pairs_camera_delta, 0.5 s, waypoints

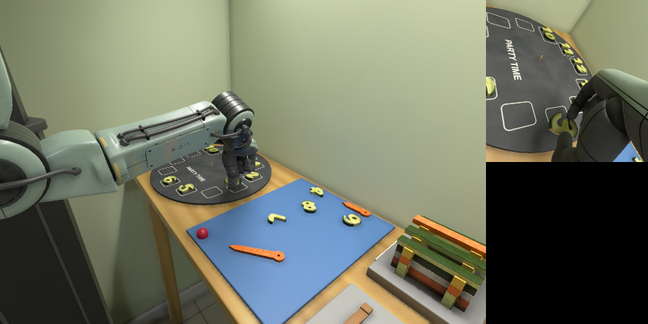R -18 56 704, 1 89 46, 17 -46 87, 12, tips 22 34 129, 23 77 130, 8 52 81, -13 50 71. Base. Camera 1270, 0 -90 -44

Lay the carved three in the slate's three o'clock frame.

position x=+7 y=+5 z=+51 rotation rx=+0.0 ry=-27.9 rz=-13.4 grip=-3 thumb thumb_x=+0 thumb_y=+1 thumb_z=-1 index index_x=+0 index_y=-3 index_z=-1 middle middle_x=+0 middle_y=+0 middle_z=+0 ring ring_x=+0 ring_y=-1 ring_z=+0 | base forward=+0 left=+0 turn_left=+0.0
